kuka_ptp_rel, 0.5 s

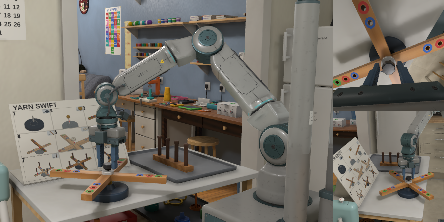R joints -4 40 46 95 147 -59 128, 497 311 943, 0 0 -100, -92 -39 0, 42. Torso joints 497. Camera -580 978 1310, 75 -64 -15, -64 -76 1

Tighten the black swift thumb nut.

PTP_REL {A1 6.22, A2 5.94, A3 11.77, A4 -0.33, A5 -9.64, A6 -5.24, A7 -49.68}
